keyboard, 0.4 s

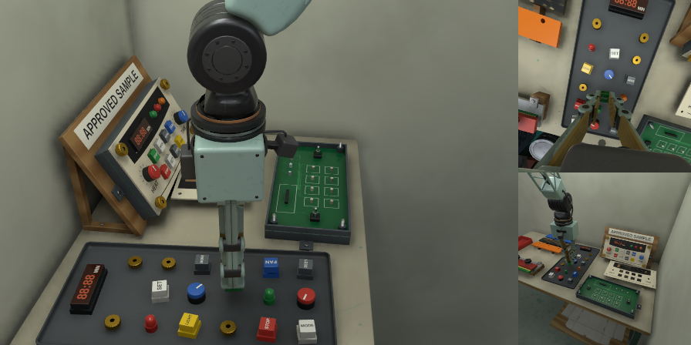R -37 534 548, -1 100 0, -6 -1 100, 21. Base. Camera 604, 0 56 83, 100 0 0

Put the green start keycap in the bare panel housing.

> d41 r22 w68 e3 x10
